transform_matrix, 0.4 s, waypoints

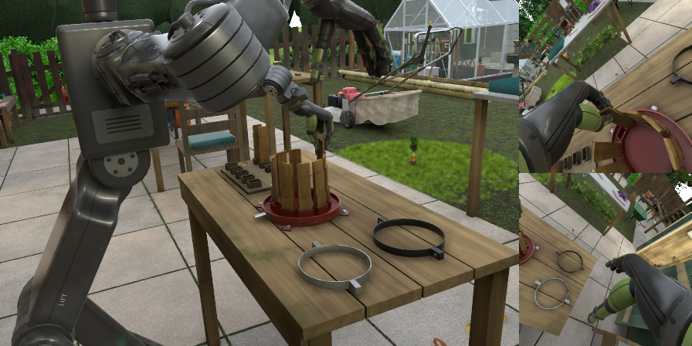R 378 -332 1186, 0 0 -100, 100 0 0, 96, tips 15 -12 123, 21 106 124, 4 106 125, -13 107 122, -28 104 102. L 545 57 939, 5 0 -100, -100 0 -5, 3, tips 15 -38 124, 24 -55 125, 6 -56 125, -10 -43 55, -22 -42 51. Base. Camera -54 -1004 1286, 34 88 -32, 92 -38 -8
right matrix: 0.000 1.000 -0.002 0.378 1.000 0.000 0.000 -0.332 0.000 -0.002 -1.000 1.186; gripper: 0.096; thumb: 0.015 -0.012 0.123; index: 0.021 0.106 0.124; middle: 0.004 0.106 0.125; ring: -0.013 0.107 0.122; little: -0.028 0.104 0.102
left matrix: -0.005 -0.999 0.050 0.545 -1.000 0.004 -0.004 0.057 0.004 -0.050 -0.999 0.939; gripper: 0.003; thumb: 0.015 -0.038 0.124; index: 0.024 -0.055 0.125; middle: 0.006 -0.056 0.125; ring: -0.010 -0.043 0.055; little: -0.022 -0.042 0.051
base: 0.000 0.000 0.000

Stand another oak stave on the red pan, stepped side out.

right matrix: 0.000 1.000 -0.002 0.378 1.000 0.000 -0.001 -0.332 -0.001 -0.002 -1.000 1.186
left matrix: 0.033 -0.994 0.104 0.543 -0.999 -0.034 -0.002 0.055 0.006 -0.104 -0.995 0.933; gripper: 0.000; thumb: 0.017 -0.050 0.120; index: 0.022 -0.048 0.123; middle: 0.006 -0.050 0.123; ring: -0.010 -0.044 0.055; little: -0.021 -0.041 0.052
